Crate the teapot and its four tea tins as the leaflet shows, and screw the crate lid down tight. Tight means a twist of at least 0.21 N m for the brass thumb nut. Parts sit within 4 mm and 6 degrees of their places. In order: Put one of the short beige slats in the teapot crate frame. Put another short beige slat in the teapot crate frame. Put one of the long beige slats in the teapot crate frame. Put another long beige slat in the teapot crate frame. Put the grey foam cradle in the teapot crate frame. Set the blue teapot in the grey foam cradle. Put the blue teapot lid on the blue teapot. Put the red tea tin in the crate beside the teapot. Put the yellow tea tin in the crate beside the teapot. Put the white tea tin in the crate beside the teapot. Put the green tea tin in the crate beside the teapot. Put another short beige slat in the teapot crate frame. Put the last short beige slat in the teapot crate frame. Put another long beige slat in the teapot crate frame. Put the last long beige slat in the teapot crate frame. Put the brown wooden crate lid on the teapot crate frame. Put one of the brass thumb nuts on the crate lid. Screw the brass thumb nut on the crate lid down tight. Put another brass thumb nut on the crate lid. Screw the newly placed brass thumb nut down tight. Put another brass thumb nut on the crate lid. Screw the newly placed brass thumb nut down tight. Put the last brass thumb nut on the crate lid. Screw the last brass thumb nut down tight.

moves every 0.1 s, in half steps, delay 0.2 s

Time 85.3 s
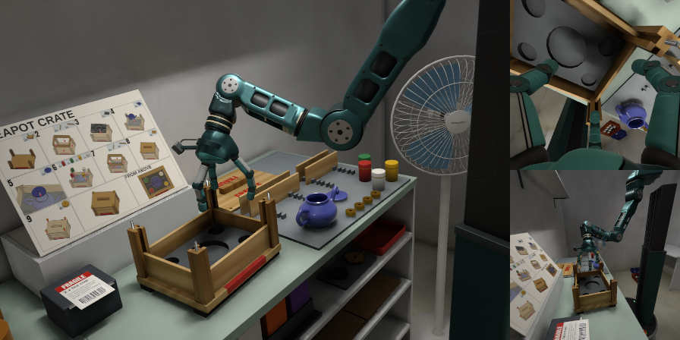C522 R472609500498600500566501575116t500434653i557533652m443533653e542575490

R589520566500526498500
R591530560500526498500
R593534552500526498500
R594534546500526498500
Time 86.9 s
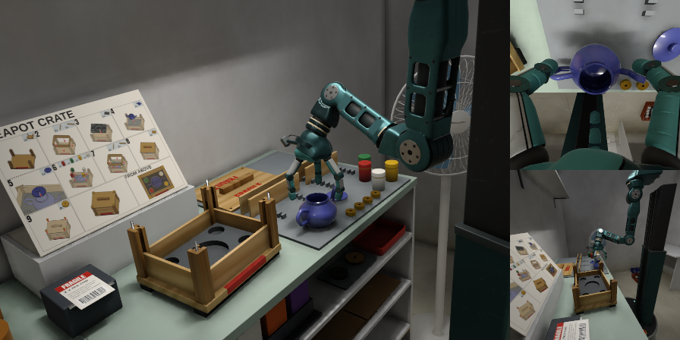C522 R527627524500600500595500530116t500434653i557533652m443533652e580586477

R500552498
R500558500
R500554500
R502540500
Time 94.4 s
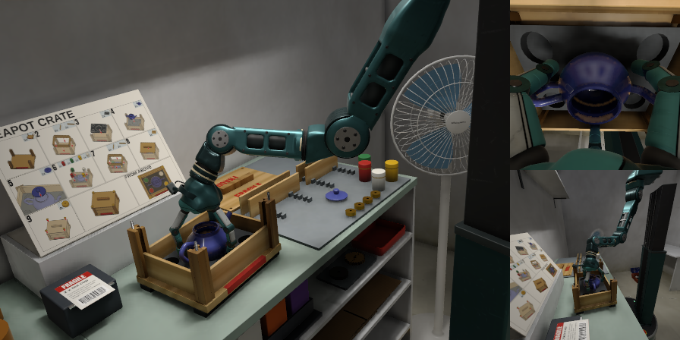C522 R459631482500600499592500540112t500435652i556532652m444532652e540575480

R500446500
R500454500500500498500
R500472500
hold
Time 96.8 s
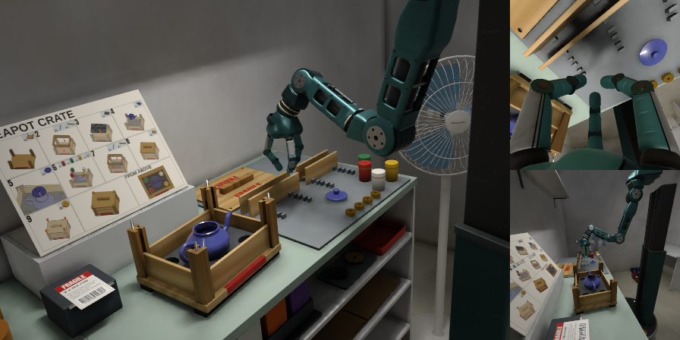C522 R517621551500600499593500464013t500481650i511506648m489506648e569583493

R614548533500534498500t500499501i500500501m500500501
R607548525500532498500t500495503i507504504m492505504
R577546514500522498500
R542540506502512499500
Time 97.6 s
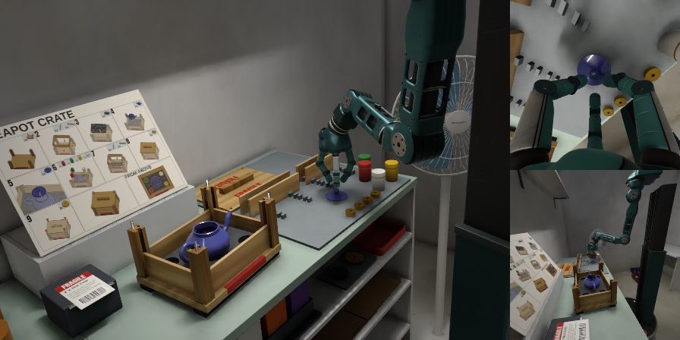C522 R546637559500600500578500438026t500478652i518511652m481511652e578586485

R498516501
R497532503
R497538503
R497532503
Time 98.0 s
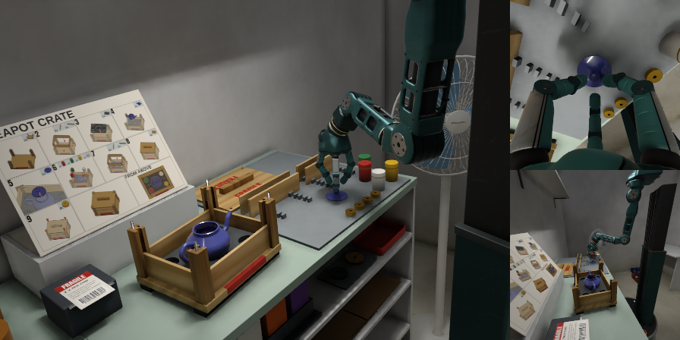C522 R545640559500600500578500438027t500478652i518511652m481511652e578586485

R498520501
hold
hold
hold
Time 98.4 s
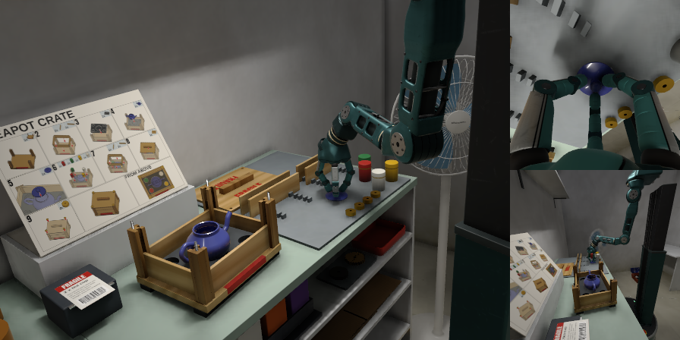C522 R545644559500600500578500438027t500478652i518511652m481511652e578586485

Rt500505500i496498500m504498500
hold
Rt500505500m504498500
Rt500505500i496498500m504498500
Rt500505500i496498500m504498500
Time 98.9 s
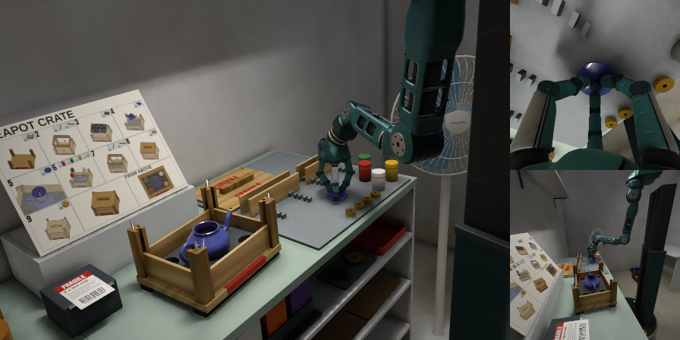C522 R545644559500600500578500438018t500484652i515509652m485509652e578586485

Rt500505500i496498500m504498500
Rt500500499i501500500m502499500
Rt500511494i486492492m513492492
Rt500522487i473485481m525485481
Rt500523487i472484480m526485480
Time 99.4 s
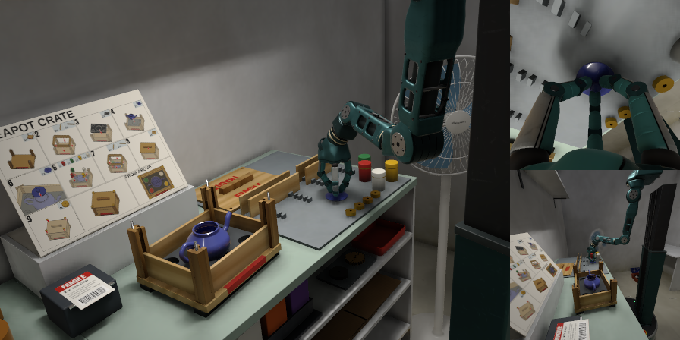C522 R545644559500600500578500438014t500485653i514508653m487508653e578586485

Rt500520488i475485482m524486483
hold
R498488500
R494468501500498500500
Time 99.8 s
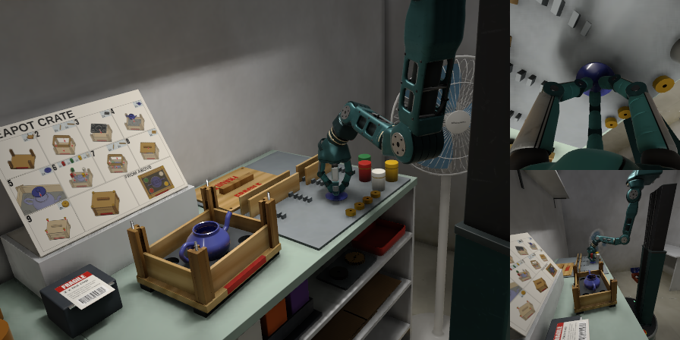C522 R545644559500600500578500438010t500488652i513507652m489507651e578586485

R468452497500490500500
R429450488500476500500
R397454476500466500500
R383458467498464500500
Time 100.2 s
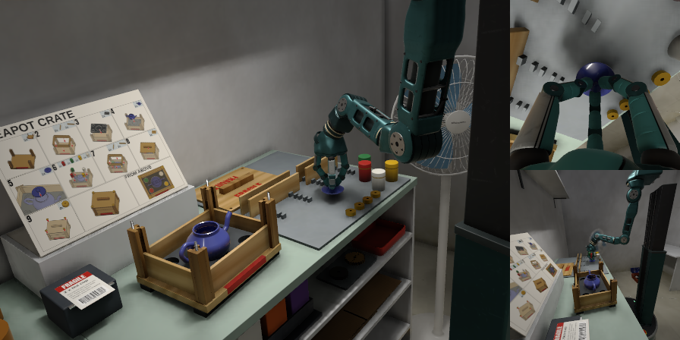C522 R535635558500600500585500447010t500488652i513507652m489507651e576585487

R380460458498464500500t500522487i472483478m526485480
R384460451500462500500t500524485i469482475m529483477
R390460442500462502500t500527482i466480471m532482473
R394460436500464502500
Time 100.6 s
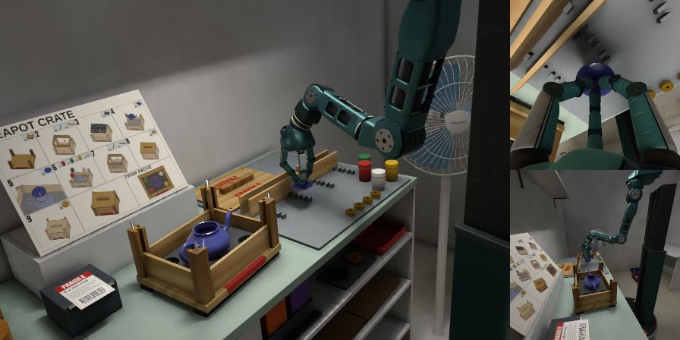C522 R513628550501600500595499469010t500488652i513507652m489507651e568583492

R397460429498466501500
R401460422498466500500
R406460417500466502500
R412460410500466502500
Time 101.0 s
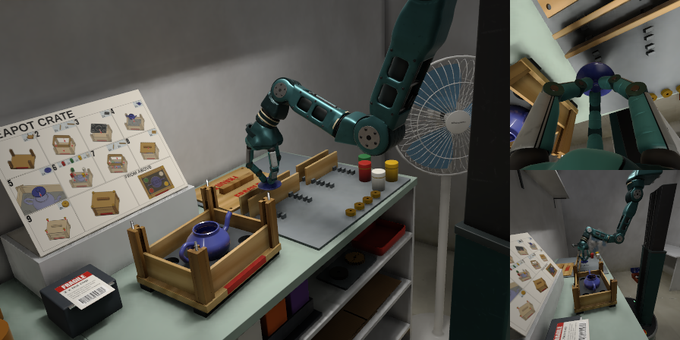C522 R492619535501600500600499494010t500488652i512507652m489506651e557581494

R420464403498466501500
R423468398498468501500
R428478393500468500500t500524484i469481474m530484476
R433488390500466500500t500519489i475485482m523487484
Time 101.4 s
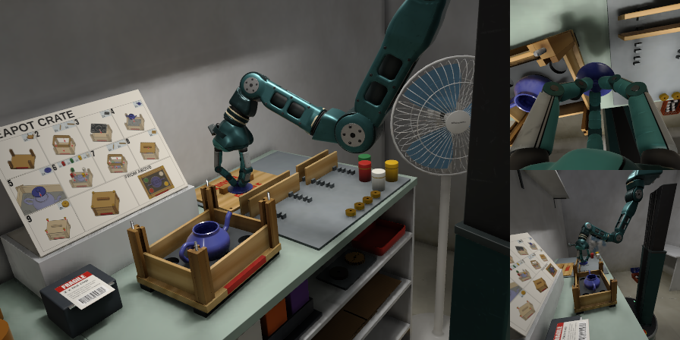C522 R474612515500600500598500518010t500488652i512507652m489506651e547577491

R442498386498466501500t500521487i472483478m526486480
R449502383498468501500t500524485i469482475m529484477
R461510401500476502500t500527483i466480471m532482473
R478522435500484502500m532482473
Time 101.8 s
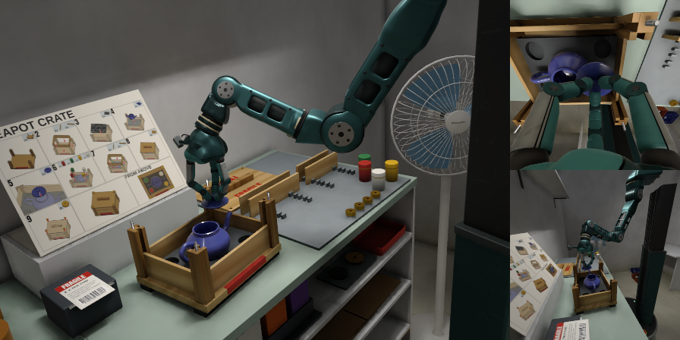C522 R461611491501600500591499541010t500488652i513507652m489507651e538574484

R492524472m532482473
R500512492498498500500
R500502500t500521487i472483478m527486480
Rt500519490i475485482m523488484
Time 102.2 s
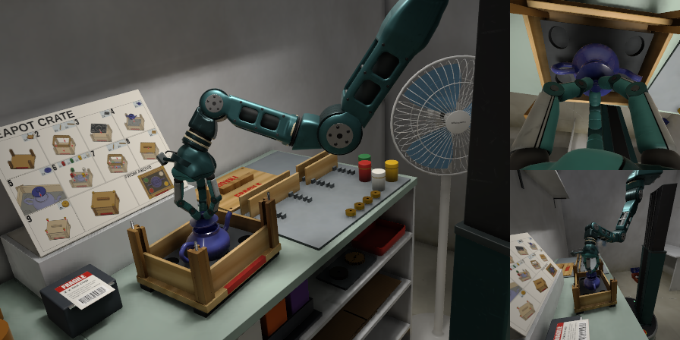C522 R458615482500600500588499548010t500488652i512507652m489506651e537573481

R500500500500500502500m523488484
Rt500519489i475485481m524488483
Rm524488484
R501502502
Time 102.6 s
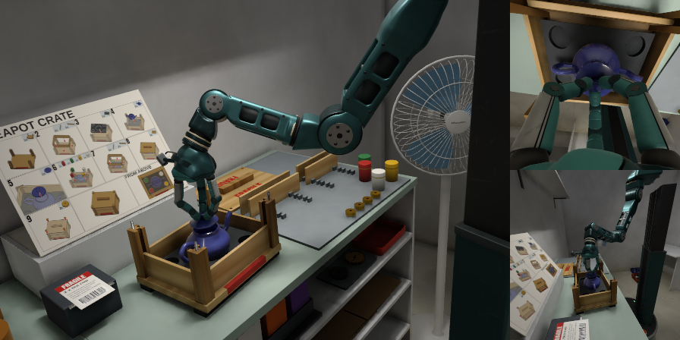C522 R458615482500600500588500548010t500488652i513507652m489507651e537574481

R501510502
R502514500
R500510500
R500506500
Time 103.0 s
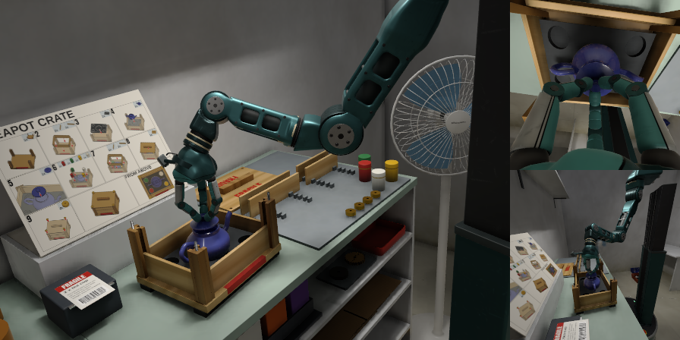C522 R458616482500600500588500548010t500488652i513507652m489507652e537574481

R500504498i475485482m524488484
Ri475484482m524488484
R502502500m524488484
R501504502m524488484
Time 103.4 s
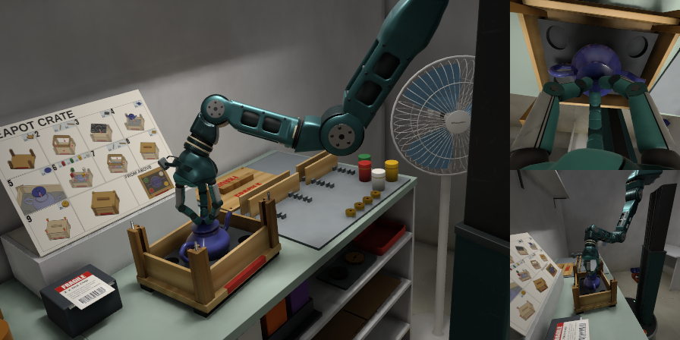C522 R458617482500600500588500548010t500488652i513507652m489507652e538574481

R501508502m524488484
R500508502m524488484
Rm524488484
Rt501520488i473483480m525487482
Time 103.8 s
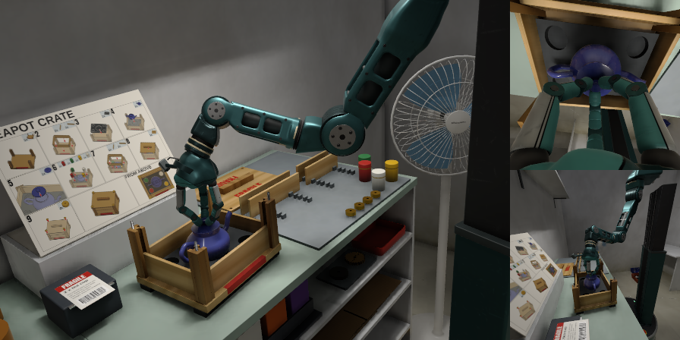C522 R458618482500600500588500548010t500488652i513507652m489507652e538574481

Rt501519489i475484482m524488484
Rt501519489m524488484
Rt500510495i486492492m513494493
Rt500500499i499500500m501500500
Rt500499500i501500500m499500500
Rt500499500i501501500m499501500
Rt500499500i501501500m499501500
Rt500498500i502501500m498501500
Rt500493500i505503500m494503500
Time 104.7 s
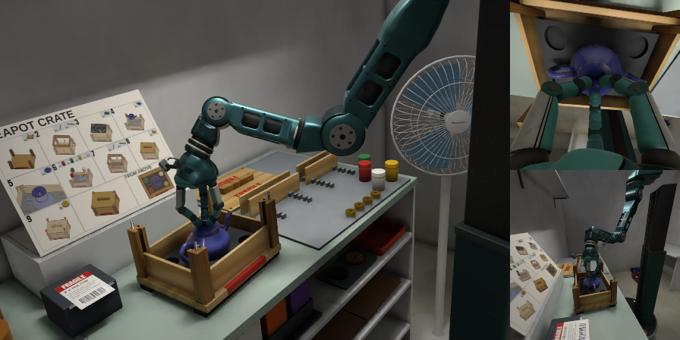C522 R458618482500600500588500548015t500485652i515508652m487508652e538574481

Rt500493500
Rt500495500
Ri501500500m499501500
R500494500
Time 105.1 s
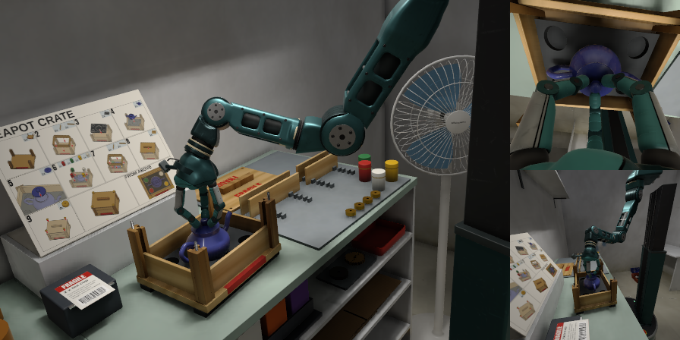C522 R458619482500600500588500548026t500479652i519511652m482511652e538574481

R500484500
R500474500
R500468500
R500474500
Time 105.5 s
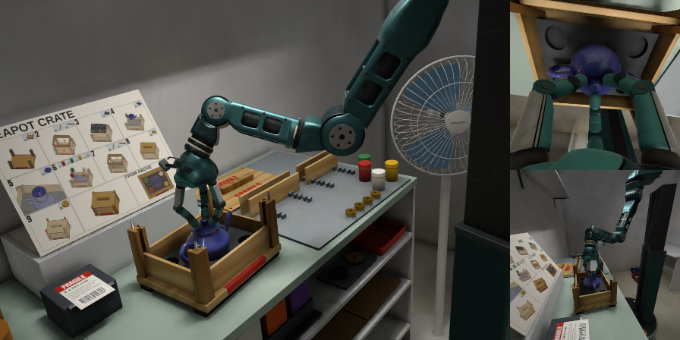C522 R458616482500600500588500548028t500478652i519511652m481511652e537574481

R500486500
hold
hold
hold
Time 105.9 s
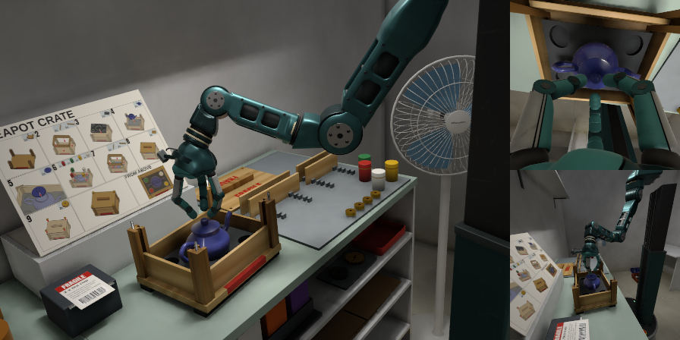C522 R458612482500600500588500548028t500478652i519511652m481511652e537573481

R502488519500504500500t500494500i505503500m495503500
R506476545500510500500t500490500i509505500m491505500
R514470579500518500500
R525472606500526500500
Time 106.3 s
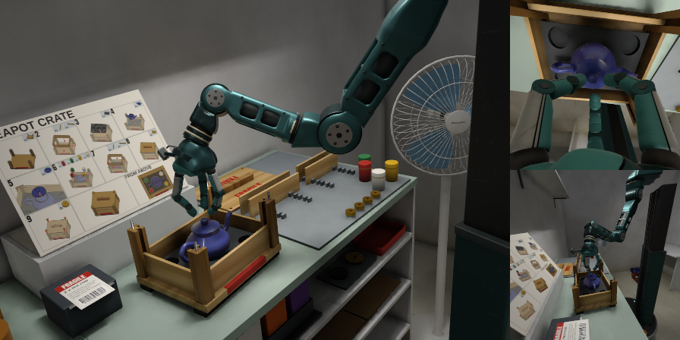C522 R459609488500600500590500544041t500471652i525514652m476514652e536573483

R534472621500530500500
R542474621500532500500
R549480618500532498500
R553490615500532498500
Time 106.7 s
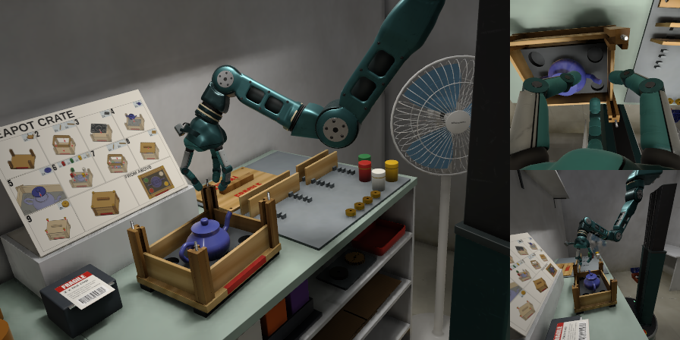C522 R467604513499600500597501523048t500468652i528516653m472516652e539573492

R558504612502532499500
R565518610502532499500
R572524605500532500500
R577524600500532500500
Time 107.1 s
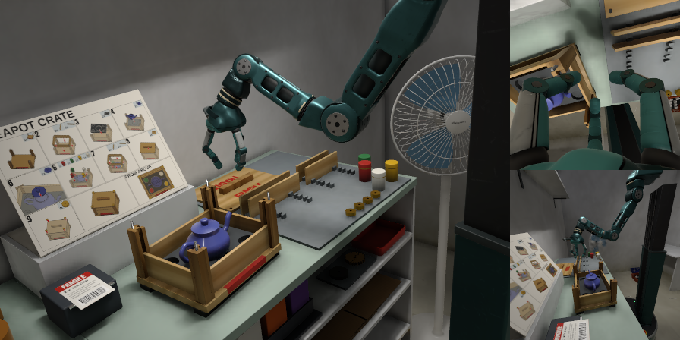C522 R478605534500600500600500503048t500468652i528516653m472516652e545574500

R583524595502532500500
R587526592502532499500
R593526585500532498500
R598526580500532498500
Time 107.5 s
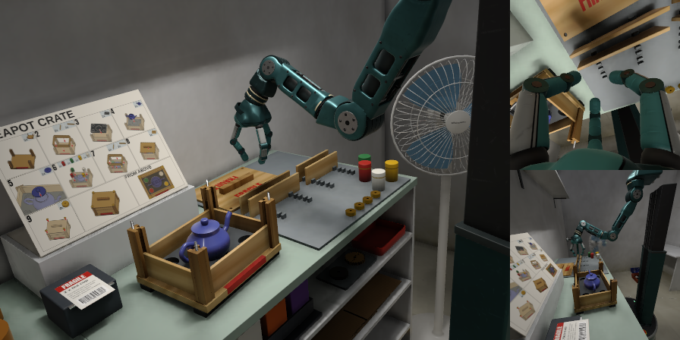C522 R495610555499600500598500479048t500468652i528516653m472516652e554576505

R602526573502532500500
R605524570502532500500
R611524563500532498500
R612524555500532498500
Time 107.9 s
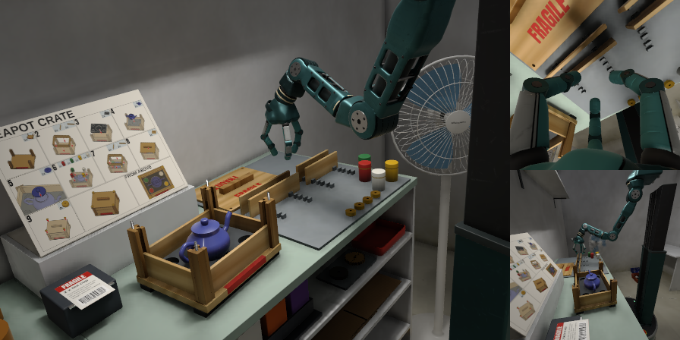C522 R516615570499600500590501457048t500468652i528516653m472516652e563577508

R616526548502534499500
R620526542502534499500
R621526536500532498500
R623524529500532500500
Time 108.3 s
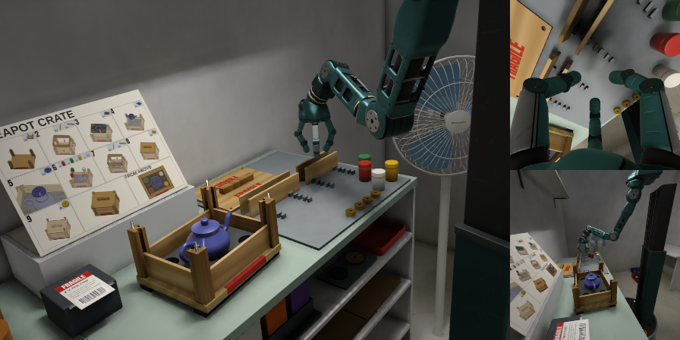C522 R541621581500600500577500436048t500468652i528516653m472516652e572579508

R623526520500532500500
R614526514500532498500
R581530506500522498500
R545532502500512498500
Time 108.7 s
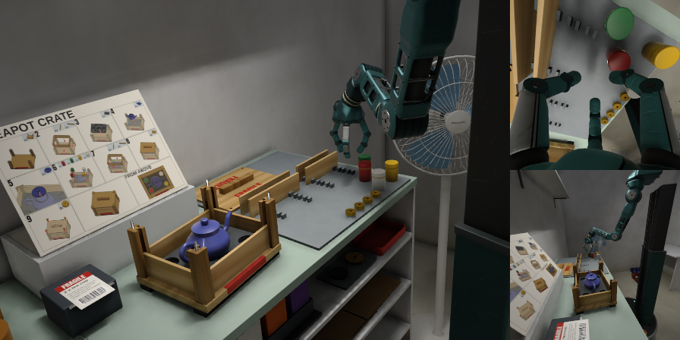C522 R567626586499600500560500420048t500468652i528516653m472516652e580580507

R516522500
hold
hold
hold
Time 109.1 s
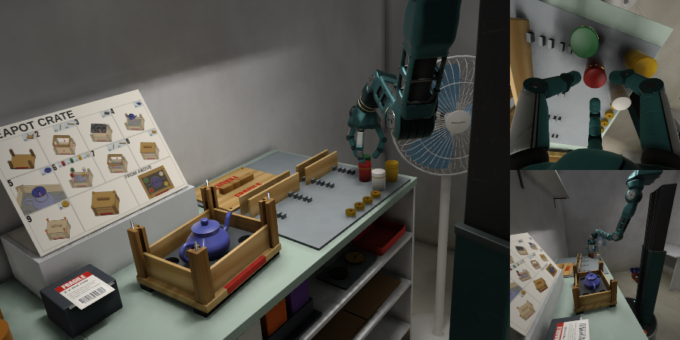C522 R572630586500600500556500417048t500468652i528516653m472516652e582580506

R500512502
R501524502
R501528502
R500524502
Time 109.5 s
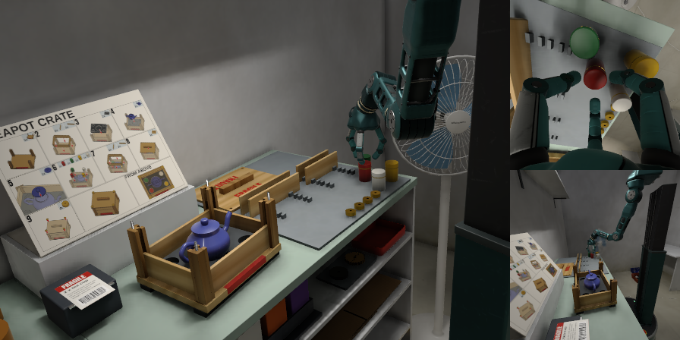C522 R573633586500600500556500417048t500468652i528516653m472516652e582580506

R500516502502502500500
R500506500
hold
hold
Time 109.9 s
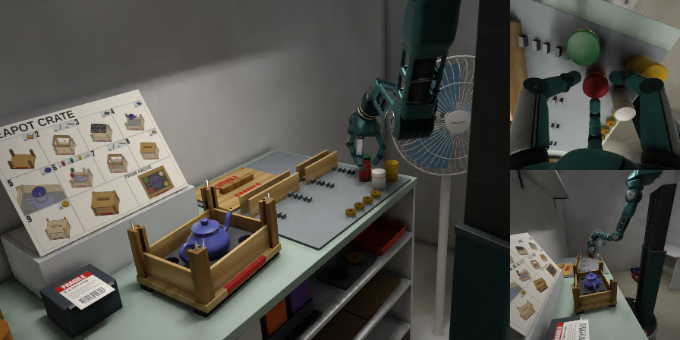C522 R573636587500600500555500417048t500468652i528516653m472516652e582580506

Rt500502500i497499500m502499500
Rt500508500i493496500m507496500
Rt500507500i495497500m505497500
Rt500508497i490494496m510494496
Rt500517492i477487488m522487488
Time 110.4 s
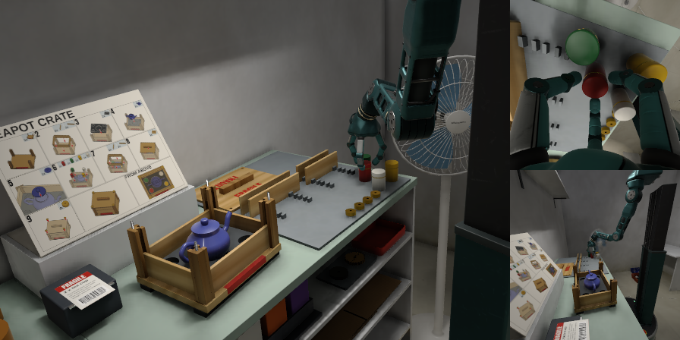C522 R573636587500600501555501417039t500473652i524514653m476514652e582580506

Rt500526486i467481478m533481478
Rt500527485i466480476m534481477
Rt500526486i466481477m533481478
R500496500
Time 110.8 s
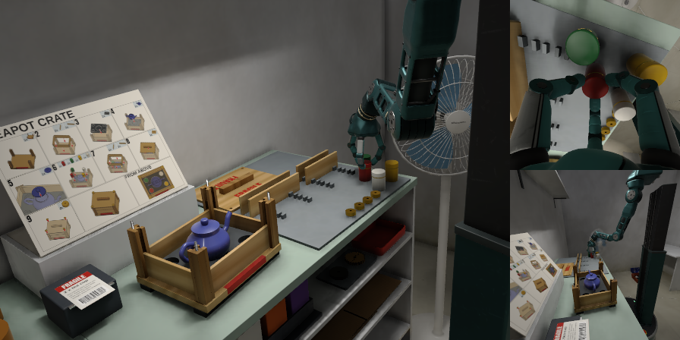C522 R573636587500600501555501417032t500476651i521512651m479512651e582580506

R498476500
R488456499500498500500
R451446499500490500500
R411448496498482500500
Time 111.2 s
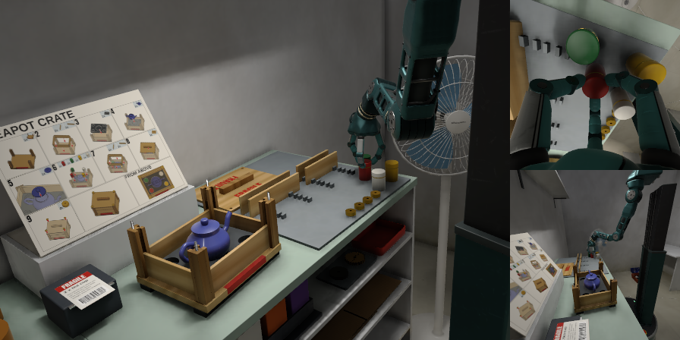C522 R572633587500600501555501417032t500476651i521512651m479512651e582580506

R382456487498476500500
R373462481500474500500
R375466473500474500500
R377466465500476500500
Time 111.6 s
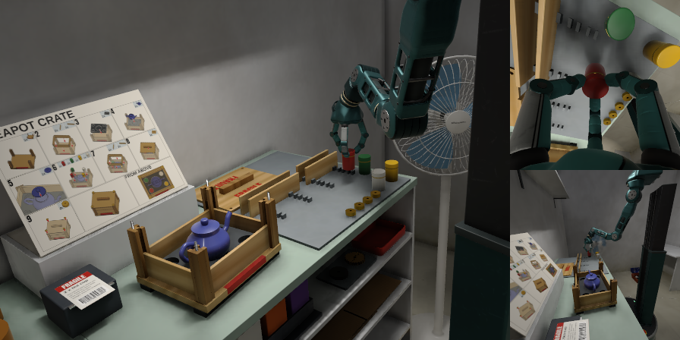C522 R553623585500600500566500425032t500476651i521512651m479512651e575579508

R381466456500476502500
R382464450500474502500
R384466444500474502500
R385466436500476500500
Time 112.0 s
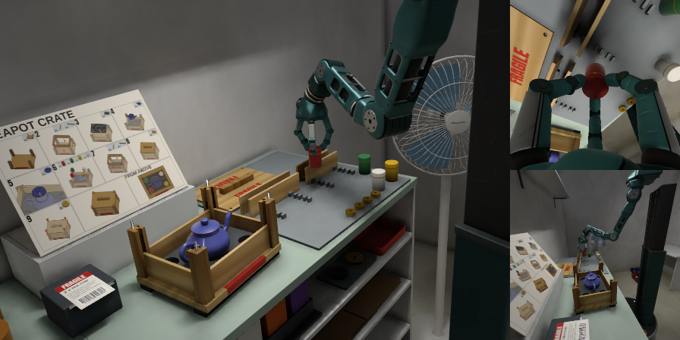C522 R527616577500600501579500438032t500476651i521512651m479512651e565578508

R393466430500476500500
R396466425498474501500
R402468420498474501500
R405466414500476502500
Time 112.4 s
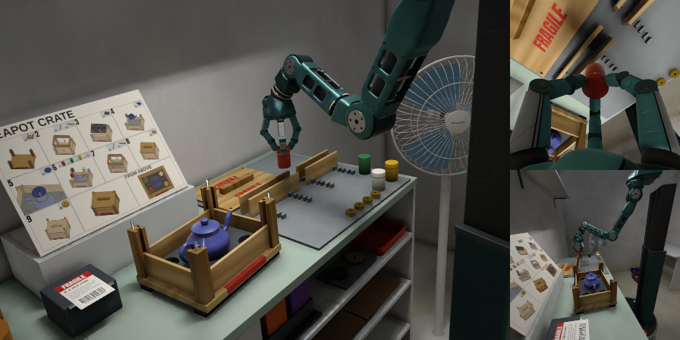C522 R501608561501600501590500456032t500476651i521512651m479512651e555576506

R411466407500476500500
R416466402500476500500
R423468398498476501500
R426468395498476501500
